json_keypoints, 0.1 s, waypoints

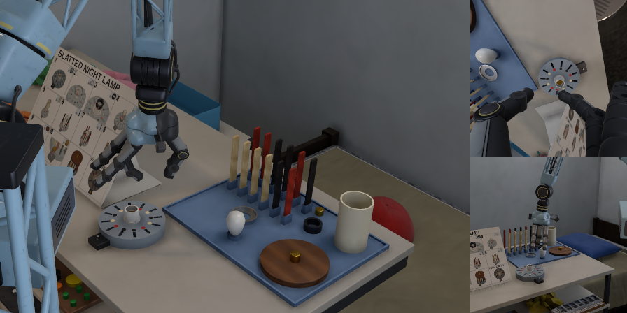R 589 -178 185, 12 4 -99, -29 96 0, 46, tips 0 -41 175, 30 120 161, 0 28 176, -30 120 161. Base. Camera -799 -397 1053, 86 2 -51, 5 -100 5
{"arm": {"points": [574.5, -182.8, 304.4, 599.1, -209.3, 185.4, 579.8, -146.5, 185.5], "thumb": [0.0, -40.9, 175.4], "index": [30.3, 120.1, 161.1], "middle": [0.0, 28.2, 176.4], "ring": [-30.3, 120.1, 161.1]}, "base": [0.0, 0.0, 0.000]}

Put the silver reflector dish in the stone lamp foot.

{"arm": {"points": [589.5, -214.1, 306.6, 614.4, -242.3, 187.5, 594.3, -175.5, 187.9], "thumb": [0.0, -37.8, 176.2], "index": [30.3, 123.0, 158.1], "middle": [0.0, 34.6, 178.6], "ring": [-30.3, 123.0, 158.1]}, "base": [0.7, 0.0, 0.000]}
